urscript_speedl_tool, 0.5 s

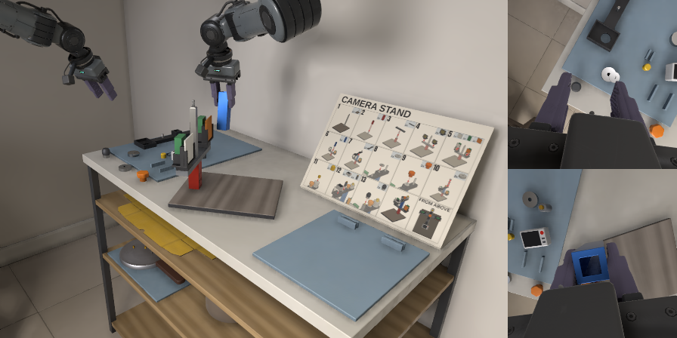R -74 278 1141, 9 96 26, 95 0 -32, 34. L -457 293 1244, 24 85 47, 89 0 -45, 48. Base. Camera 511, 2 39 92, 100 -4 0

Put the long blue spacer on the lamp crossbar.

speedl(in_tool([0.000, 0.000, 0.000, 0.00, 0.00, 0.00]), a=5) # right
rq_move(190) # right
speedl(in_tool([0.000, 0.000, 0.000, 0.00, 0.00, 0.00]), a=5) # left
rq_move(124) # left
set_base([0.001, 0.025, -0.213])
